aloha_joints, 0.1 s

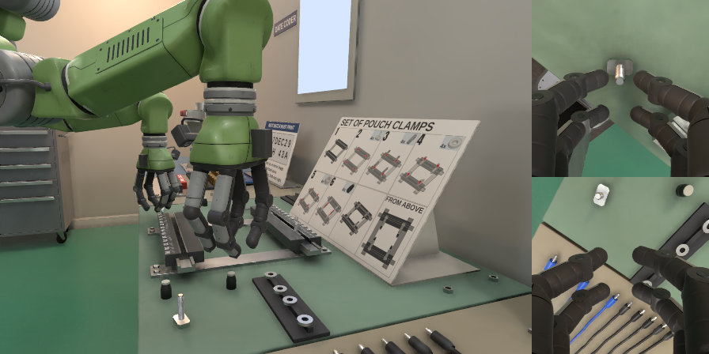R joints 34 -12 61 62 56 -143 -17, 429 -428 122, 0 0 -100, 77 64 0, 21, tips 18 -18 146, 18 18 147, -18 18 146, -18 -18 146. L joints -20 -42 63 77 138 122 -67, 360 100 38, 0 0 -100, 71 -71 0, 20, tips 18 18 146, 18 -18 146, -18 -18 147, -18 18 146. Torso joints 763. Base. Camera 333 -832 273, 32 93 -18, 95 -33 1
[-0.342, -0.728, 1.108, 1.340, 2.408, 2.128, -1.178, 0.16, 0.018, 0.018, 0.146, 0.018, -0.018, 0.146, -0.018, -0.018, 0.147, -0.018, 0.018, 0.146, 0.593, -0.218, 1.069, 1.079, 0.983, -2.493, -0.304, 0.16, 0.018, -0.018, 0.146, 0.018, 0.018, 0.147, -0.018, 0.018, 0.146, -0.018, -0.018, 0.146, 0.763, 0.000, 0.000, 0.000]

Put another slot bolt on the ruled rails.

[-0.339, -0.727, 1.099, 1.342, 2.415, 2.115, -1.172, 0.16, 0.018, 0.018, 0.146, 0.018, -0.018, 0.146, -0.018, -0.019, 0.147, -0.018, 0.018, 0.146, 0.593, -0.219, 1.070, 1.080, 0.983, -2.493, -0.304, 0.16, 0.018, -0.018, 0.146, 0.018, 0.019, 0.146, -0.018, 0.018, 0.146, -0.018, -0.018, 0.146, 0.763, 0.000, 0.000, 0.000]
